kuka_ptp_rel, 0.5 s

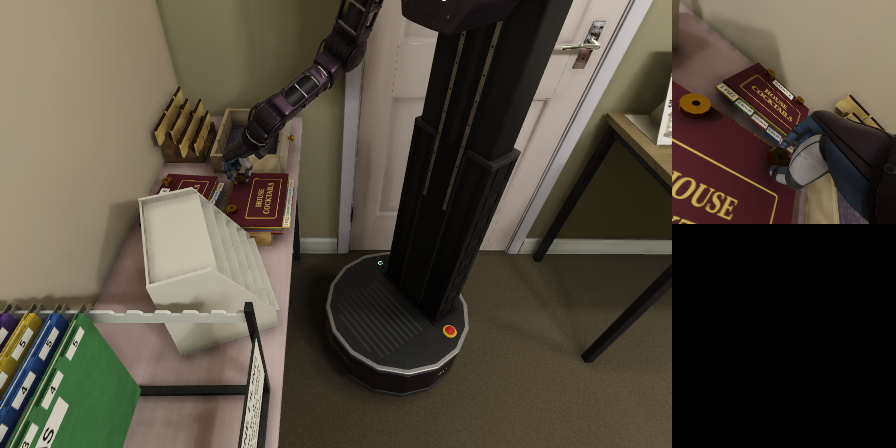R joints -4 23 -15 83 -13 -56 69, 400 -292 816, 0 1 -100, 75 -67 -1, 10, tips 11 23 104, 14 54 104, 5 37 59, -8 34 53, -17 33 48. Torso joints 870. Base. Camera 687 509 1466, -43 -56 -70, -81 59 3

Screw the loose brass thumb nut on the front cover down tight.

PTP_REL {A1 -0.46, A2 2.37, A3 -1.59, A4 0.26, A5 2.77, A6 2.66, A7 -1.96}
GRIP(14.4)
SET_thumb({thumb_x -3.6, thumb_y -24.8, thumb_z 8.2})
SET_index({index_x -2.8, index_y 23.3, index_z 8.9})
SET_middle({middle_x 0.0, middle_y 0.0, middle_z 2.1})
SET_ring({ring_x 0.1, ring_y 0.0, ring_z 1.5})
SET_little({little_x -0.4, little_y 0.0, little_z 1.8})
